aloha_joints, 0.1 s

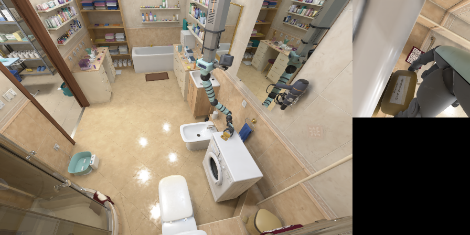R joints -24 22 49 75 0 -61, 531 -98 52, 2 -98 -17, 99 1 11, 54, tips 15 0 125, 25 94 126, 5 44 63, -12 42 56, -28 40 51. Torso joints 339. Base. Camera 842 -1228 1356, -51 47 -72, 67 75 2
[-0.422, 0.390, 0.857, 1.315, 0.008, -1.066, 0.56, 0.015, 0.000, 0.125, 0.025, 0.094, 0.126, 0.005, 0.044, 0.063, -0.012, 0.042, 0.056, -0.028, 0.040, 0.051, 0.339, 0.000, 0.000, 0.000]

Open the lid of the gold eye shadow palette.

[-0.423, 0.399, 0.826, 1.320, 0.023, -1.051, 0.40, 0.016, 0.002, 0.125, 0.025, 0.092, 0.126, 0.005, 0.044, 0.062, -0.012, 0.043, 0.056, -0.027, 0.040, 0.051, 0.339, 0.000, 0.000, 0.000]
